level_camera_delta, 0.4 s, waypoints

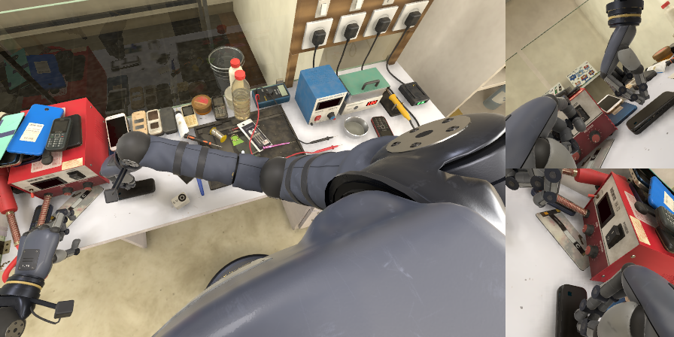R -348 614 273, 0 100 0, -98 0 21, 0, tips 15 42 124, 24 50 125, 6 50 126, -10 41 61, -22 40 56. L -436 592 143, -1 79 61, 1 61 -79, 31, tips 16 -15 108, 16 -78 107, 6 -44 74, -10 -40 66, -22 -39 59. Base. Head -35 62. Camera 661, 0 89 46, 100 0 0

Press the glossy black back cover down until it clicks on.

R500502500t500504499i499497499m500498499r500500500l500501500 L500500500500500500501t500500500i500500500m500500500r500500499l500500499 B500500500
